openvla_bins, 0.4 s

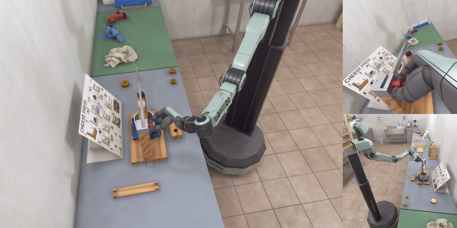R -87 49 1097, -83 43 35, -12 -75 65, 8, tips 19 37 148, 21 75 150, 8 54 76, -13 52 68. Base. Camera 1969, -3 -66 -75

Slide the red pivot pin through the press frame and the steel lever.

128 128 128 128 128 128 30 128 124 128 127 131 128 128 128 128 128 128 128 128 128 128
